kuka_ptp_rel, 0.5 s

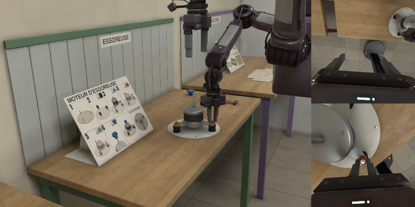R joints 107 15 -132 105 -50 7 -144, 424 -74 67, 0 0 -100, -64 -77 0, 21. L joints 10 146 20 120 -77 62 133, 343 296 452, 0 0 -100, 0 -100 0, 110. Torso joints 796. Base. Camera -101 1292 619, 50 -81 -31, -86 -51 -3

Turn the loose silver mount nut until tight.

R: PTP_REL {A1 0.15, A2 -0.03, A3 -0.06, A4 0.20, A5 0.01, A6 -0.02, A7 -0.52}
R: GRIP(0.0)
